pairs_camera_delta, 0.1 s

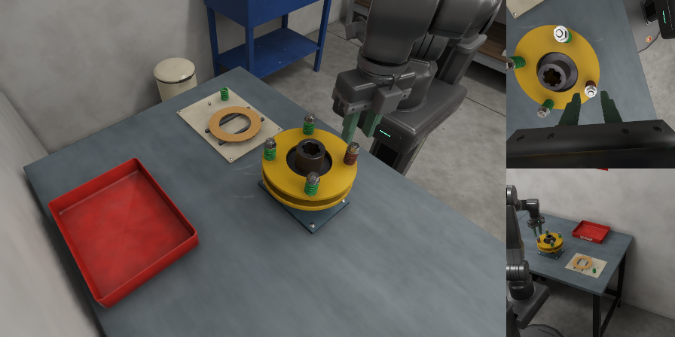R 186 -65 557, 1 64 77, 94 -27 21, 32. Base. Camera 581, -1 -64 -77

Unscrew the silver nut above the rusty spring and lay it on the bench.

position x=+2 y=+6 z=+2 rotation rx=+0.2 ry=+5.6 rz=+6.9 | base forward=+0 left=+0 turn_left=+0.0
